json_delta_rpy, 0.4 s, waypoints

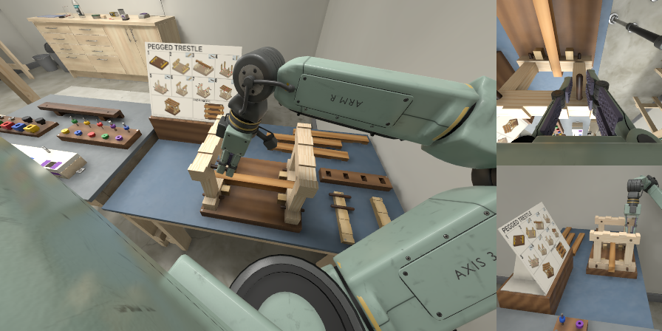R 448 243 238, -11 29 -95, -93 -36 0, 24. Base. Head 31 49. Camera 223 41 575, 56 34 -75, 52 -85 0

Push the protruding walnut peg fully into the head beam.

{"arm": {"position": {"x": 0.0, "y": 0.0, "z": 20.0}, "rotation": {"roll": -0.9, "pitch": -0.5, "yaw": 5.0}, "grip": 0.53}, "base": {"forward": -0.1, "left": -0.6, "turn_left": 0.0}}
